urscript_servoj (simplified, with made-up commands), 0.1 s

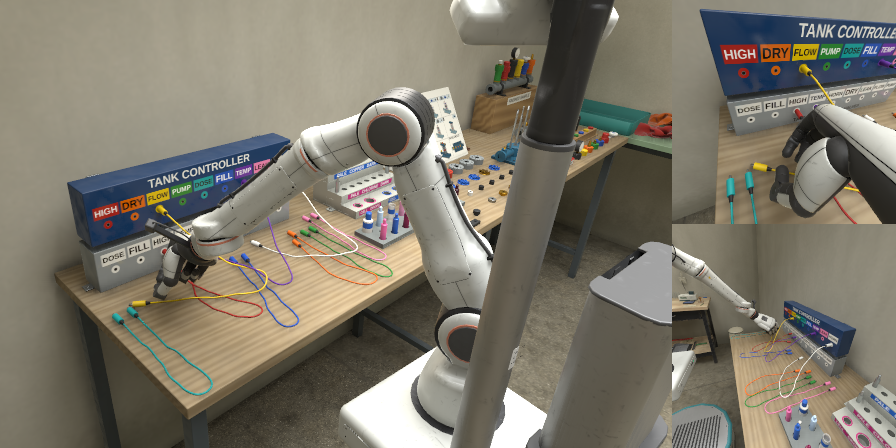R joints -29 22 112 -88 22 140, 681 296 50, 26 43 -86, 85 -52 -1, 5, tips 25 47 154, 25 86 157, 9 62 105, -14 57 94, -30 55 85. Torso joints 474. Base. Camera -294 652 746, 66 -60 -46, -65 -76 6
servoj([-0.5045, 0.3914, 1.9532, -1.5284, 0.3804, 2.4386])
rq_move(245)
set_thumb([0.025, 0.047, 0.154])
set_index([0.025, 0.086, 0.157])
set_middle([0.009, 0.062, 0.105])
set_ring([-0.014, 0.057, 0.094])
set_little([-0.030, 0.055, 0.085])
set_torso([0.474])
set_base([0.000, 0.000, 0.0000])

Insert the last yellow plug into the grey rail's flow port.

servoj([-0.4746, 0.4322, 1.9444, -1.7122, 0.2982, 2.5986])
rq_move(246)
set_index([0.025, 0.086, 0.156])
set_middle([0.009, 0.062, 0.106])
set_base([0.000, 0.000, -0.0001])
